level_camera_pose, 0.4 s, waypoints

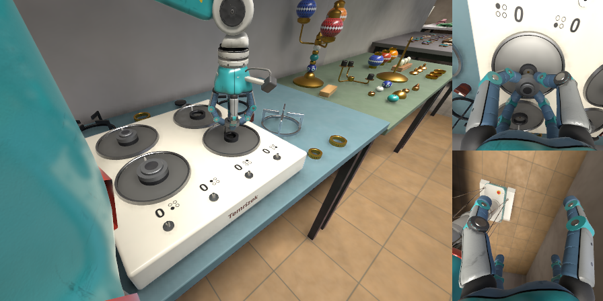R 407 -4 -234, 0 100 1, 15 1 -99, 126, tips 0 -73 123, 72 0 123, 0 72 123, -72 0 123. L 13 230 411, 0 100 -1, 6 -1 -100, 29, tips 0 21 122, 22 0 121, 0 -21 122, -21 0 121. Base. Head 52 38. Camera 343, 0 61 79, 100 0 0
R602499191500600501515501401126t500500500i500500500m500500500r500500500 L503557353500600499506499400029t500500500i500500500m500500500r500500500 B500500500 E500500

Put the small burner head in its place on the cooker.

L503560353500600499506499400014t500468477i461500470m500543462r538500471 E499500
